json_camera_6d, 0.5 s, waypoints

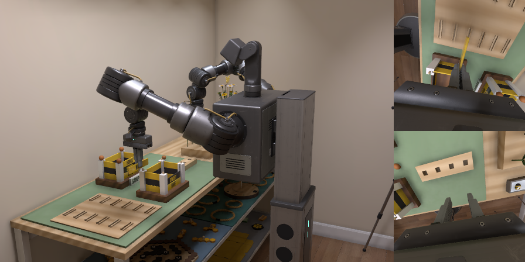R 1 14 2074, 2 97 25, 46 -23 86, 37. L -235 132 1693, 1 97 25, -89 -11 44, 3. Base. Camera 727, -2 -97 -25
{"right": {"position": [0.001, 0.014, 2.074], "rotation": [-0.888, -0.102, 0.448, 0.459, -0.234, 0.857], "gripper": 0.037}, "left": {"position": [-0.235, 0.132, 1.693], "rotation": [-0.453, 0.231, -0.861, -0.891, -0.107, 0.440], "gripper": 0.003}, "base": [0.000, 0.000, 0.000]}

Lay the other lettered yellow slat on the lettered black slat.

{"right": {"position": [0.001, 0.014, 2.074], "rotation": [-0.888, -0.103, 0.448, 0.459, -0.233, 0.857], "gripper": 0.037}, "left": {"position": [-0.109, 0.119, 1.769], "rotation": [-0.454, 0.237, -0.859, -0.891, -0.102, 0.443], "gripper": 0.000}, "base": [0.000, 0.000, 0.000]}
